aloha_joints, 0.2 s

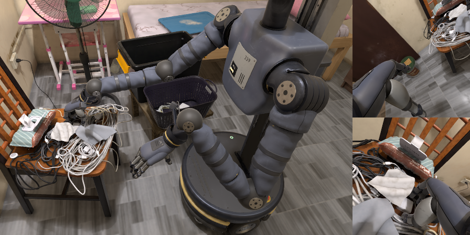R joints 43 9 -16 46 5 -49 30, 733 -257 485, 7 9 -99, 95 -32 3, 26, tips 15 18 124, 15 75 125, 6 43 74, -10 40 66, -21 39 59. L joints 16 19 -22 132 8 -104 30, 455 160 646, 0 0 -100, -100 0 0, 96, tips 15 12 123, 21 -106 124, 4 -106 125, -13 -107 122, -28 -104 102. Torso joints 432. Camera 540 626 1317, -23 -69 -69, -96 26 6
[0.276, 0.330, -0.389, 2.296, 0.148, -1.822, 0.522, 1.00, 0.015, 0.012, 0.123, 0.021, -0.106, 0.124, 0.004, -0.106, 0.125, -0.013, -0.107, 0.122, -0.028, -0.104, 0.102, 0.758, 0.164, -0.275, 0.797, 0.084, -0.863, 0.528, 0.27, 0.015, 0.018, 0.124, 0.015, 0.075, 0.125, 0.006, 0.043, 0.074, -0.010, 0.040, 0.066, -0.021, 0.039, 0.059, 0.432]

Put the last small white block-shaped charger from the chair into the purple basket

[0.279, 0.329, -0.390, 2.290, 0.148, -1.821, 0.522, 1.00, 0.015, 0.012, 0.123, 0.021, -0.106, 0.124, 0.004, -0.106, 0.125, -0.013, -0.107, 0.122, -0.028, -0.104, 0.102, 0.765, 0.156, -0.278, 0.748, 0.081, -0.831, 0.529, 0.28, 0.015, 0.018, 0.124, 0.015, 0.076, 0.125, 0.006, 0.043, 0.074, -0.010, 0.040, 0.066, -0.021, 0.039, 0.059, 0.431]
